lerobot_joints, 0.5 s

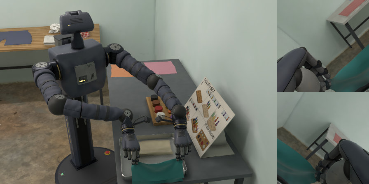R joints 88 12 -105 75 35 -79 99, 705 -70 141, 29 -16 -94, 88 -35 33, 0, tips 16 29 123, 21 43 123, 5 41 122, -10 43 56, -22 42 51. L joints 72 16 -63 40 83 -37 -27, 804 106 141, 29 -17 -94, -76 56 -33, 0, tips 16 -29 123, 22 -43 123, 5 -39 121, -10 -43 56, -22 -42 51. Torso joints 668. Base. Camera 1492 -609 1070, -70 50 -50, 58 81 -1
{"right_j1.pos": 88.4, "right_j2.pos": 11.7, "right_j3.pos": -105.2, "right_j4.pos": 74.8, "right_j5.pos": 35.0, "right_j6.pos": -79.1, "right_j7.pos": 98.6, "right_grip.pos": 0, "right_thumb_x.pos": 15.7, "right_thumb_y.pos": 29.4, "right_thumb_z.pos": 122.9, "right_index_x.pos": 21.3, "right_index_y.pos": 42.8, "right_index_z.pos": 123.0, "right_middle_x.pos": 4.7, "right_middle_y.pos": 40.7, "right_middle_z.pos": 121.8, "right_ring_x.pos": -10.1, "right_ring_y.pos": 43.4, "right_ring_z.pos": 55.9, "right_little_x.pos": -21.9, "right_little_y.pos": 41.7, "right_little_z.pos": 50.8, "left_j1.pos": 72.2, "left_j2.pos": 16.0, "left_j3.pos": -63.0, "left_j4.pos": 40.3, "left_j5.pos": 82.7, "left_j6.pos": -36.5, "left_j7.pos": -27.2, "left_grip.pos": 0, "left_thumb_x.pos": 16.1, "left_thumb_y.pos": -29.2, "left_thumb_z.pos": 122.9, "left_index_x.pos": 21.9, "left_index_y.pos": -42.7, "left_index_z.pos": 122.8, "left_middle_x.pos": 4.8, "left_middle_y.pos": -39.5, "left_middle_z.pos": 121.4, "left_ring_x.pos": -10.1, "left_ring_y.pos": -42.8, "left_ring_z.pos": 55.9, "left_little_x.pos": -21.9, "left_little_y.pos": -42.1, "left_little_z.pos": 50.9, "t1.pos": 667.8, "forward.pos": 0.0, "left.pos": 0.0, "turn_left.pos": 0.0}

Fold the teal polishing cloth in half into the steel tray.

{"right_j1.pos": 87.2, "right_j2.pos": 11.2, "right_j3.pos": -105.7, "right_j4.pos": 78.4, "right_j5.pos": 36.9, "right_j6.pos": -81.7, "right_j7.pos": 101.5, "right_grip.pos": 0, "right_thumb_x.pos": 16.5, "right_thumb_y.pos": 43.0, "right_thumb_z.pos": 118.7, "right_index_x.pos": 19.9, "right_index_y.pos": 38.2, "right_index_z.pos": 120.3, "right_middle_x.pos": 5.1, "right_middle_y.pos": 37.5, "right_middle_z.pos": 119.7, "right_ring_x.pos": -9.8, "right_ring_y.pos": 43.7, "right_ring_z.pos": 55.5, "right_little_x.pos": -21.2, "right_little_y.pos": 40.8, "right_little_z.pos": 51.4, "left_j1.pos": 70.6, "left_j2.pos": 22.4, "left_j3.pos": -68.2, "left_j4.pos": 50.5, "left_j5.pos": 81.0, "left_j6.pos": -37.2, "left_j7.pos": -19.3, "left_grip.pos": 0, "left_thumb_x.pos": 16.2, "left_thumb_y.pos": -39.8, "left_thumb_z.pos": 119.9, "left_index_x.pos": 19.9, "left_index_y.pos": -37.8, "left_index_z.pos": 120.5, "left_middle_x.pos": 5.3, "left_middle_y.pos": -37.3, "left_middle_z.pos": 119.7, "left_ring_x.pos": -10.6, "left_ring_y.pos": -42.3, "left_ring_z.pos": 56.4, "left_little_x.pos": -21.2, "left_little_y.pos": -41.3, "left_little_z.pos": 51.6, "t1.pos": 668.2, "forward.pos": 0.0, "left.pos": 0.0, "turn_left.pos": 0.0}
